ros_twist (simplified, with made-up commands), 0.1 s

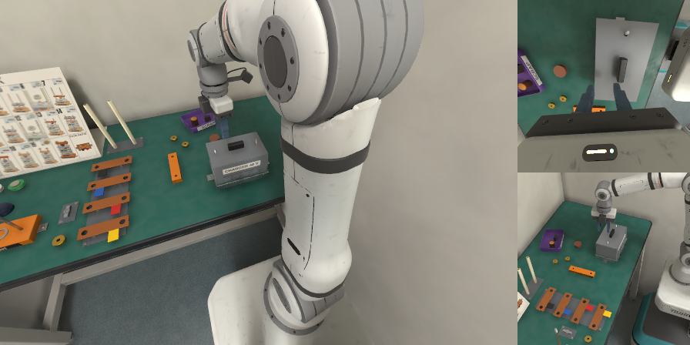R 501 59 160, 1 0 -100, -99 -16 0, 35. Camera -4 124 555, 60 -22 -77, -34 -94 0

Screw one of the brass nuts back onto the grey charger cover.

twist: {linear: {x: 0.168, y: 0.144, z: -0.081}, angular: {x: -0.02, y: 0.01, z: 0.78}}
gripper: {position: 0.035}
